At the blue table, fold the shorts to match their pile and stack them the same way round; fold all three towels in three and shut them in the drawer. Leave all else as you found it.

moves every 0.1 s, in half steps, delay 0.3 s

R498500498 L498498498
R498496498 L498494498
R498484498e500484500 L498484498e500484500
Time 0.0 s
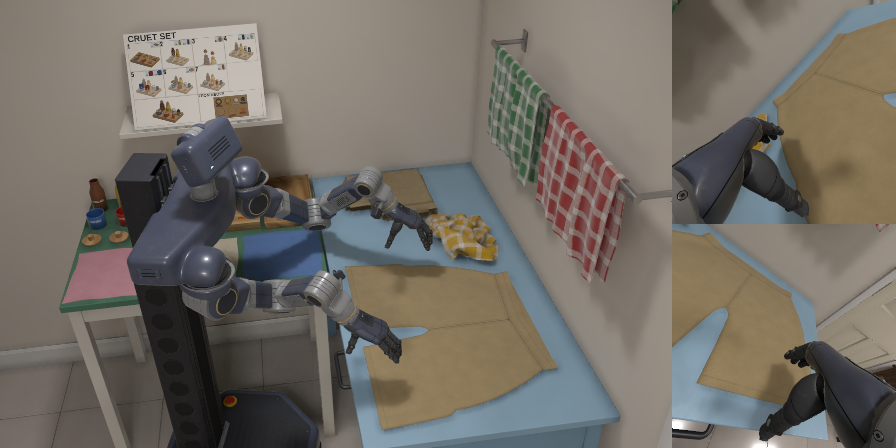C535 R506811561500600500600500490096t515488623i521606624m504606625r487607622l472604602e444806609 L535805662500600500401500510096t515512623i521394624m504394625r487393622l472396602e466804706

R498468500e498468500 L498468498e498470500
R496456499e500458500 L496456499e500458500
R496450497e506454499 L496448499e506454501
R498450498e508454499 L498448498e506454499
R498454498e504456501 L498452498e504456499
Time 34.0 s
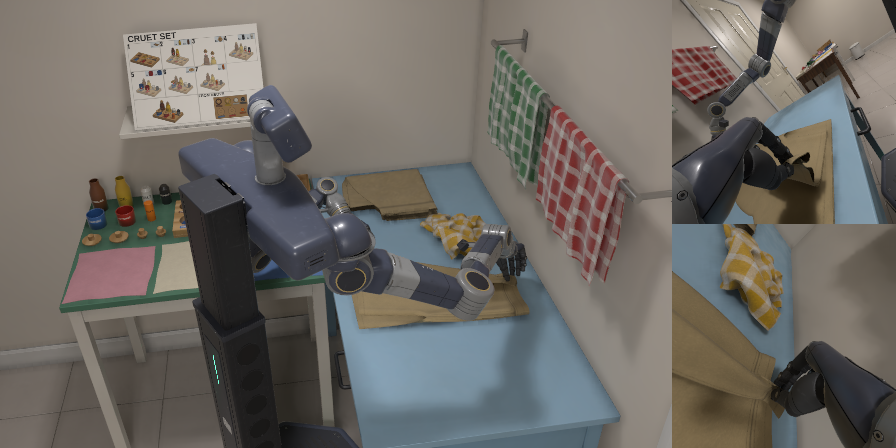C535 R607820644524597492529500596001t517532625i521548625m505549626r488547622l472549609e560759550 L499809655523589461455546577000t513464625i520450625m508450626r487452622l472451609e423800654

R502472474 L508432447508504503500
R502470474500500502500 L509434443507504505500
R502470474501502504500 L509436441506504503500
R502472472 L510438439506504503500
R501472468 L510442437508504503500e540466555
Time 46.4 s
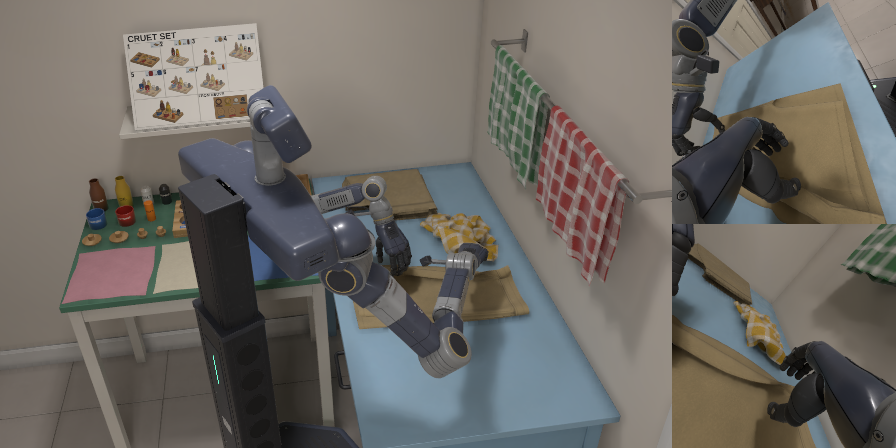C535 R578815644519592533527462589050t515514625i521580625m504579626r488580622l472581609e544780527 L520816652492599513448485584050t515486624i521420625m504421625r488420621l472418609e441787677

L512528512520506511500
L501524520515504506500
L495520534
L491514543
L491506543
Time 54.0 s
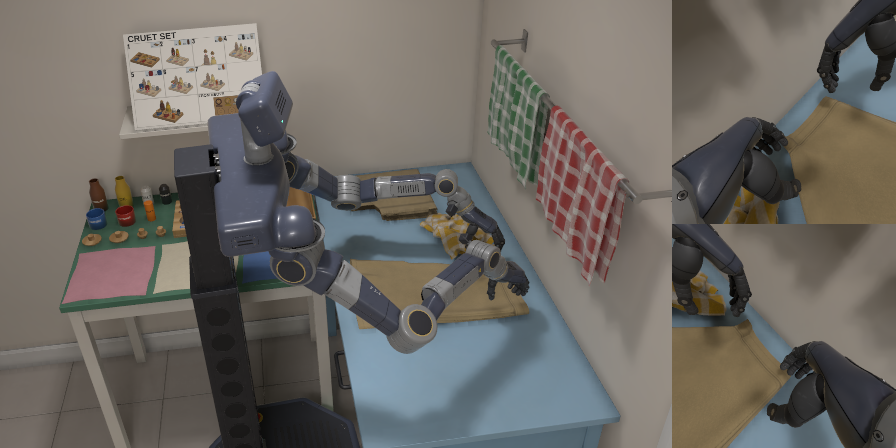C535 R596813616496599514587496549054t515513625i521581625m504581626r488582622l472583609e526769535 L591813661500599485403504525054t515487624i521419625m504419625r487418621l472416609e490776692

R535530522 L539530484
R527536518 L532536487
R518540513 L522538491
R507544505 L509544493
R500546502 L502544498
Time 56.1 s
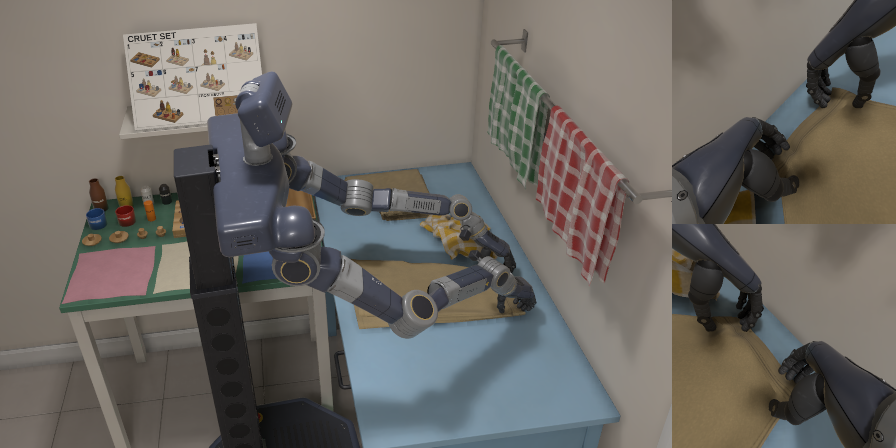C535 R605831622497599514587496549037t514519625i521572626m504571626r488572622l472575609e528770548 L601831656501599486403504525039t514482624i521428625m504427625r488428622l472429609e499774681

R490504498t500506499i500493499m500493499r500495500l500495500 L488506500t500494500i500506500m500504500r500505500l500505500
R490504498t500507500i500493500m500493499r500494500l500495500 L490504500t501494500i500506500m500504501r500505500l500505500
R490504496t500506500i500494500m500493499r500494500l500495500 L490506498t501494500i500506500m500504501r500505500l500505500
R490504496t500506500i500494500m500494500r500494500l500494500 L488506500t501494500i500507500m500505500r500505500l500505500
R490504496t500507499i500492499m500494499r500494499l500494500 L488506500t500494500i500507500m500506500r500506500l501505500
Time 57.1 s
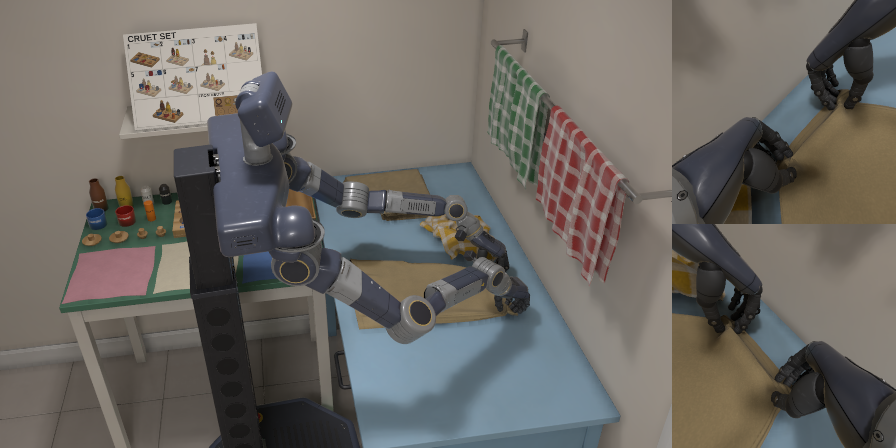C535 R602831622497599515587496549012t515530625i521557626m504557626r488556622l472558610e526772546 L597831656501599485403505525014t515469625i521443626m504438625r487442622l473445609e496777683

Rt502533487i498482492m501489495 Lt501482494i498512495m500506497r500505500
Rt504541480i497477489m501486493 Lt503467487i497519492m500511496r500505500
Lt505459479i497525488m500513494
Ri493479490 Lt505461480m500512495
Ri496476489m502488494
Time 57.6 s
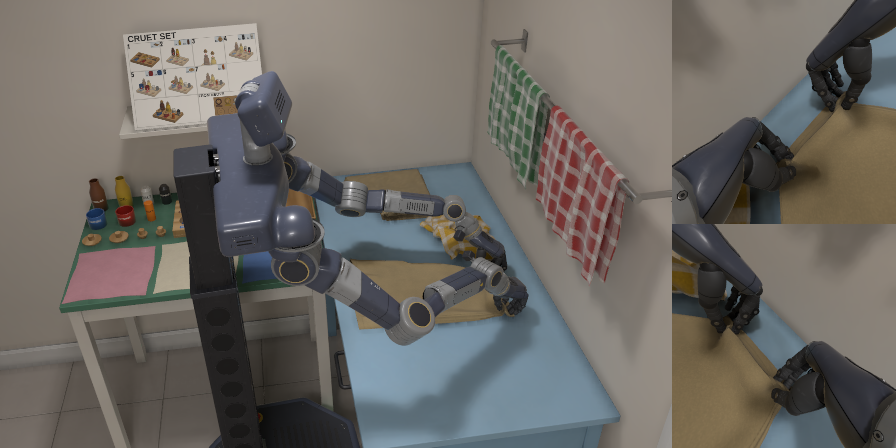C535 R601831622497599515587495549003t517535624i526552626m504553626r487548622l473550610e526772545 L597831655501599485403505525007t515466625i521447626m504441625r487451622l472451609e495777684

Rt504536482m502487494
Ri497475488
Ri497474488 Lm501511495
R499508494t504537481m504487494 Li496527487
hold
Rm502486493 Lt505463480
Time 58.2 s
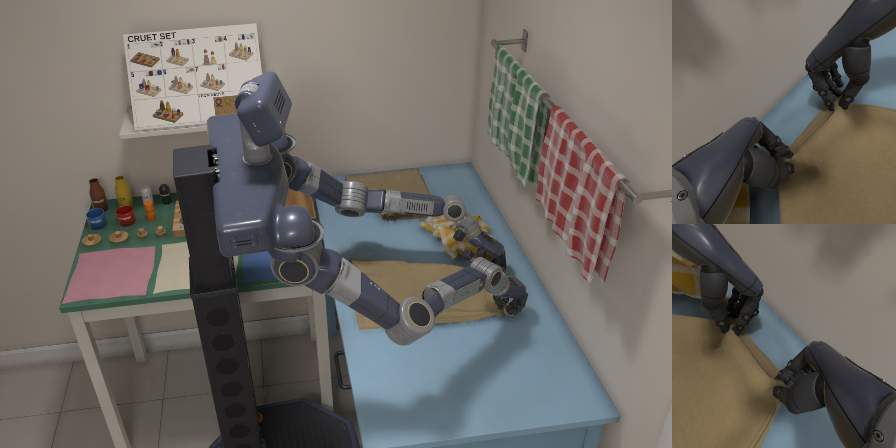C535 R600831622497599515587495549000t516538624i521553627m501552626r488547622l473549610e526772545 L596831655501599485403505525002t515462624i522446627m504444625r487453622l472451609e495777684

Rm497486493
hold
hold
Rt502538480i496474487
R497506495 L495504503
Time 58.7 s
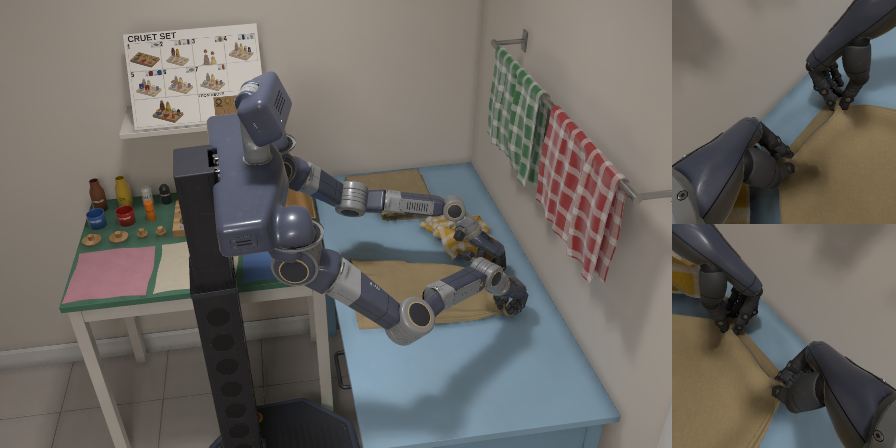C535 R601831622497599515587496549000t518537624i522552626m502550626r488547621l473549610e526772545 L596831655501599485403505525002t515463624i522447627m504444625r487453622l472451609e495777684

R495494495 L491492503
R491478495 L489476504
R487456494 L486458502
R481442495 L480442499
R477438494500500498500e506486477 L474438498500500498500
R475440494 L472438498
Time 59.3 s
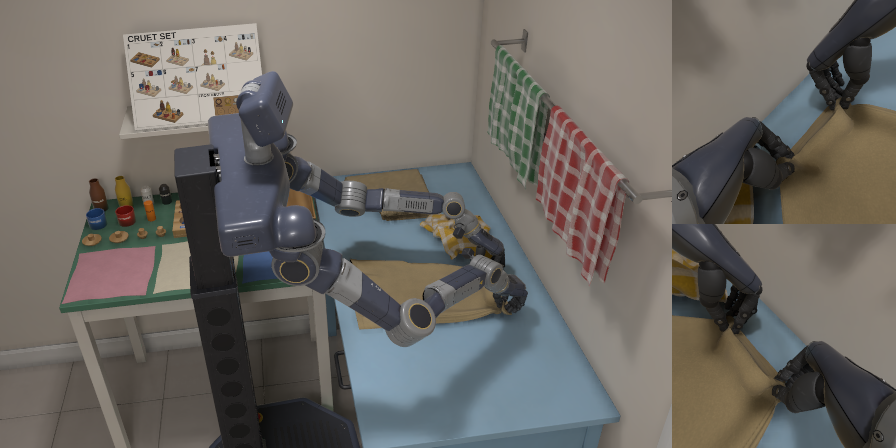C535 R600828622496599514587496549000t518538624i522553626m502548625r488547621l473549610e526772543 L595828656500599485403504525002t515462624i523447627m504445625r487453622l472451609e494777685

R473442494500500498500 L470440497500500498500
R469442493500500498500 L470442497498500498500
R467444493503500496500 L466446499498500498500e485500520
R464448494 L464446498501500496500e485498520
R462450494500500498500 L462448496501500496500
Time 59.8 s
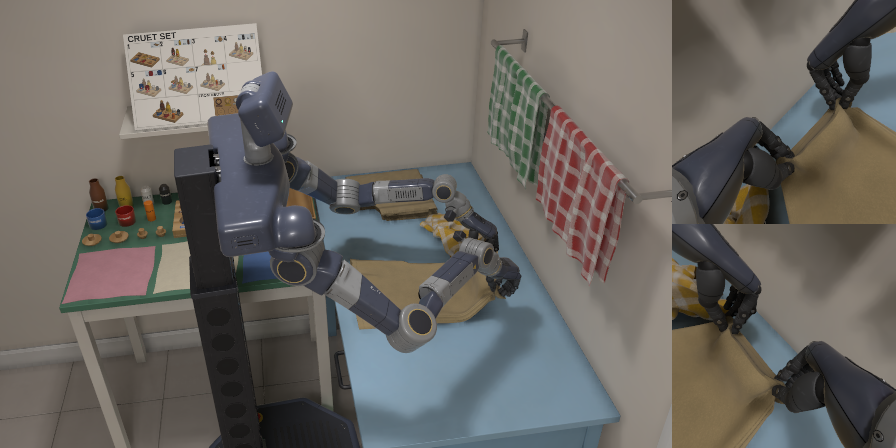C535 R593811621498599515587494549000t518538624i522553626m502548625r488547621l473549610e526770536 L589811655502599485403506525002t515462624i523447627m504445625r487453622l472451609e490779690

R460450494501500496500 L458448495499500496500
R457454493503500496500e497494479 L456452495499500496500
R455456493503500496500 L454452495499500496500
R453456493503498496500 L450454494
R451458492 L450458494499500496500
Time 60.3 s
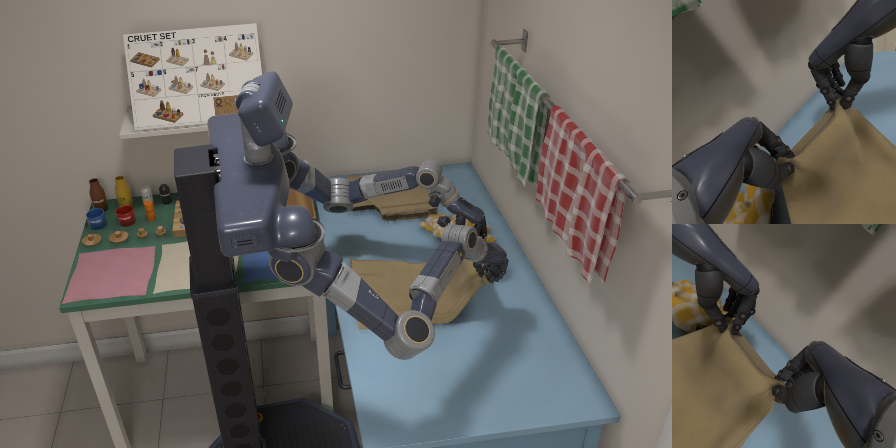C535 R583797619502599517587490549000t518538624i522553626m502548625r488547621l473549610e524769530 L579798654506599484404510525002t515462624i523446627m504445625r487453622l472451609e484780694

R459468494500500498500 L460468496
R472478496 L472476498
R486490498500500500500 L484488498
hold
hold
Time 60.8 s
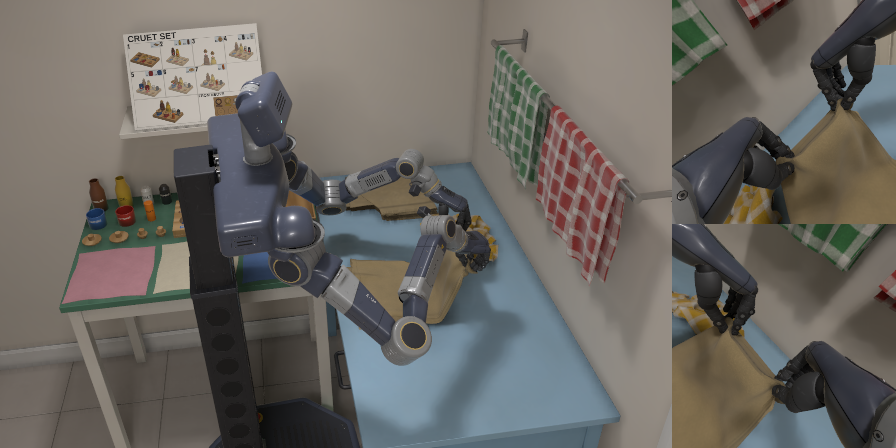C535 R572787618505598519586486549000t518538624i522553627m502548625r488547621l473549610e522769526 L567787652510598483404514525002t515462624i523446627m504445625r487453622l472451609e479783696

hold
hold
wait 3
B499500500
B492500500
B478501500
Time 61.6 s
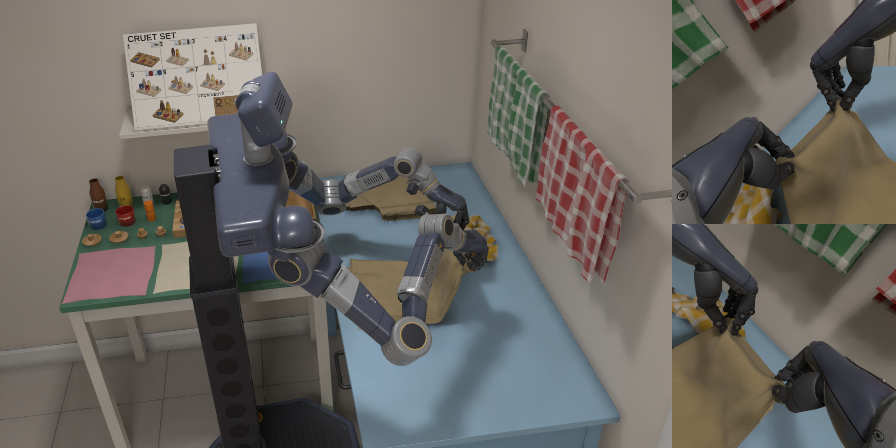C535 R571787618505598519586486549000t518538624i522553627m502548625r488547621l473549610e522769525 L566787652509598483404513525002t515462624i523446627m504445625r487453622l472451609e478783697

L492494499500500498500 B464503500
B453504500
R488492498500500498500 B445504500
B443504500
R502502498 B447504500
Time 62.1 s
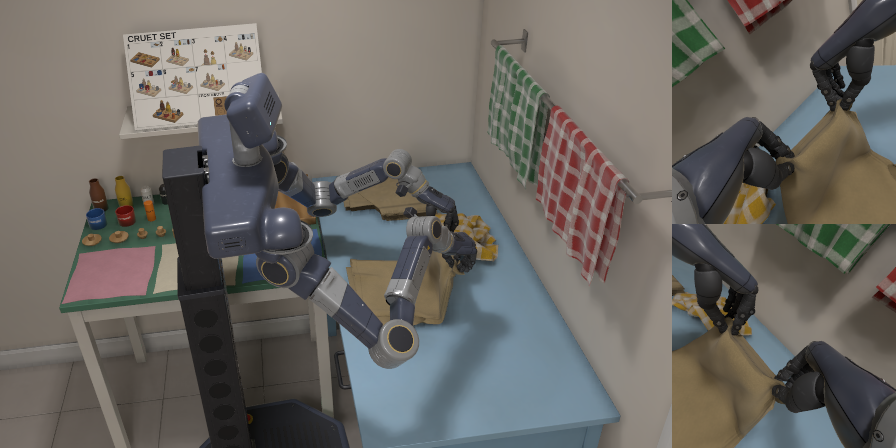C535 R560787616505598519586487549000t518538624i522553627m502548625r488547621l473549610e514769524 L556787650509598483404513525002t515462624i523446627m504445625r487453622l472451609e469783695

B454503500
B465502500
B480501500
hold
hold
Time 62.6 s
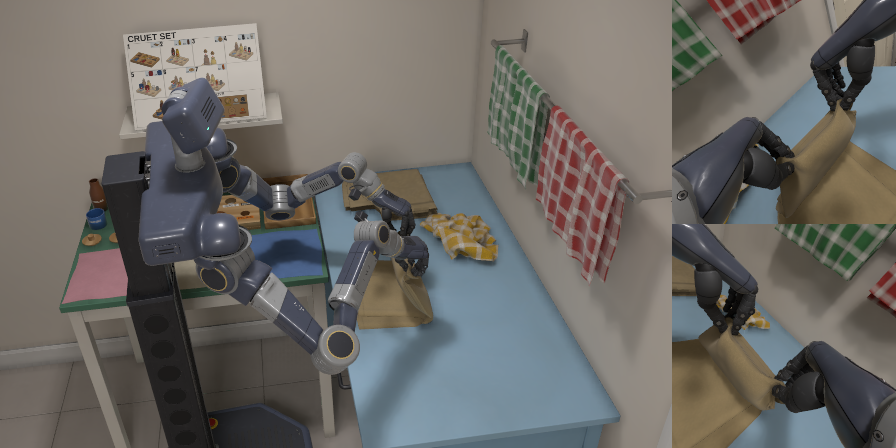C535 R531786613505598519586486549000t518538624i522553627m502548625r488547621l473549610e485769520 L526786647510598483404514525002t515462624i523446627m504445625r487453622l472451609e441783692

hold
hold
hold
hold
hold
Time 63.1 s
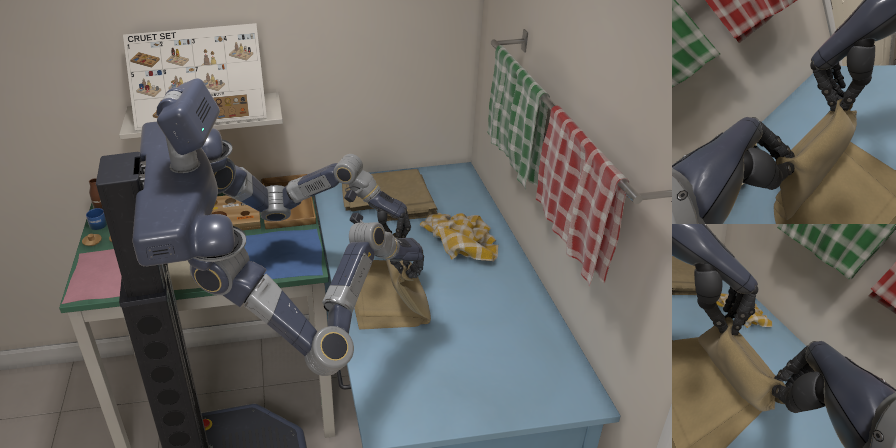C535 R530787612505598519586487549000t518538624i522553627m502548625r488547621l473549610e480769520 L525787646509598483404513525002t515462624i523446627m504445625r487453622l472451609e436783691

hold
hold
hold
L496498499
hold
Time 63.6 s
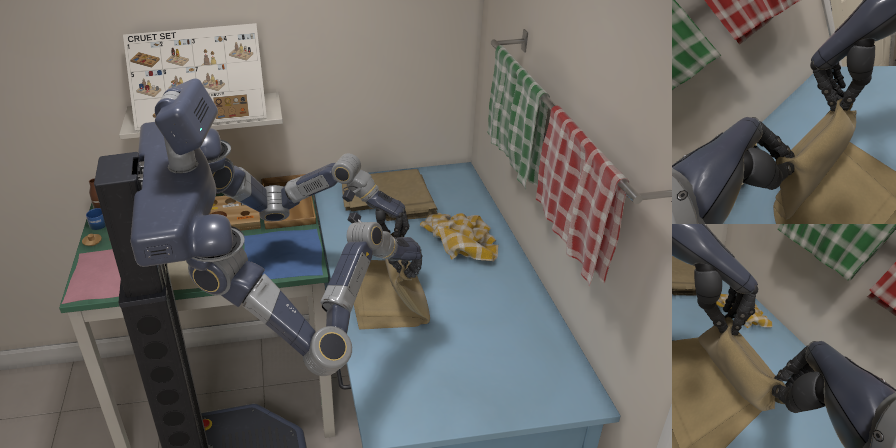C535 R529787612505598519586486549000t518538624i522553627m502548625r488547621l473549610e480769520 L524787646510598483404514525002t515462624i523446627m504445625r487453622l472451609e436783691

hold
hold
R488510498503500496500 L488508498499500496500
R477520494503500492500 L476518496497500491500
R467530491505500491500 L466530497498500490500
R461536492508500489500 L458538495498500488500t505463481
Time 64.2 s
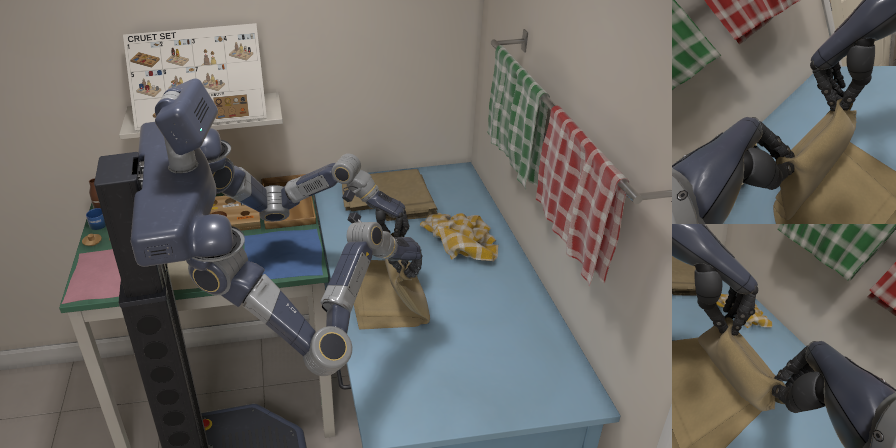C535 R528787612506598519586486549000t518538624i522553627m502548625r488547621l473549610e478770519 L524787646510598483404514525002t515462624i523446627m504445625r487453622l472451609e434784690

R459542492506500487500 L458542495496500485500
R459544492506500487500e432548483 L460542496496500485500
R461544492508500487500e426546484 L460544494498502486500
R463544492508500487500e421544488 L460544494498502488500
R463546492506500489500e420538492 L460544496496500487500
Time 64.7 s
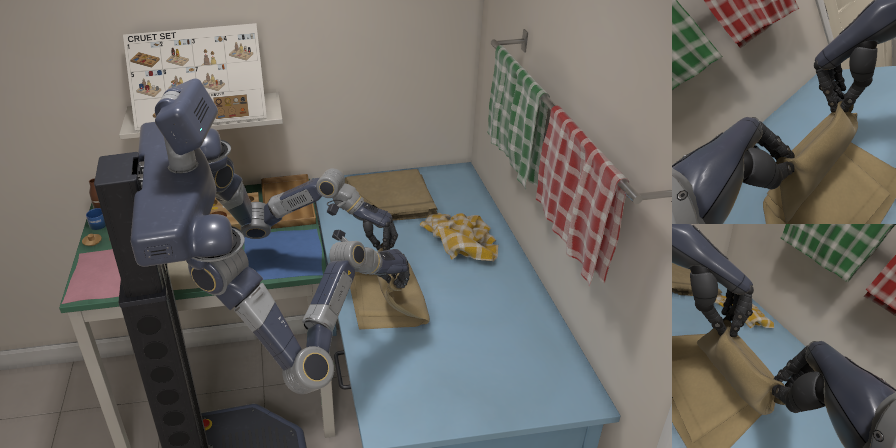C535 R520795611514596524584475548000t518538624i522553627m502548625r488547621l473549610e467781516 L516796645520596480406525524001t515462624i523446627m504444625r487453622l472451609e419795683

R462546494506500489500e420530494 L462546496496500487500
R466546495506500489500e423522490 L466546495498500488500
R469548493506500489500e431514489 L470548495498500488500
R473552494506500489500e437508488 L472550496496502485500
R474550496506500489500e443506491 L474552498498500488500
